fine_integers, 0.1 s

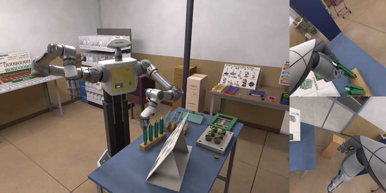R 521 -456 482, 0 0 -100, 98 -20 0, 104, tips 9 -10 133, 25 112 135, 6 113 135, -11 113 131. L 594 -68 172, 0 0 -100, -27 96 0, 6, tips 16 -34 134, 17 -65 136, 7 -47 71, -11 -44 62. Base. Camera 1591 -632 851, -81 46 -37, 50 86 -2
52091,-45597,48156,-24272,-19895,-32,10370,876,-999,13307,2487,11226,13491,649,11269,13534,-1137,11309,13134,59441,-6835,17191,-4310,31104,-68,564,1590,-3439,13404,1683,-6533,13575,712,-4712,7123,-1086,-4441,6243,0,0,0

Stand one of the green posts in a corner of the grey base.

52086,-45594,48157,-24272,-19895,-33,10370,877,-993,13308,2491,11221,13493,655,11266,13535,-1140,11305,13136,59455,-6835,21787,-4306,31118,-51,0,1686,-4559,13097,1840,-5443,13253,710,-4761,6872,-1085,-4510,6045,-3,1,1
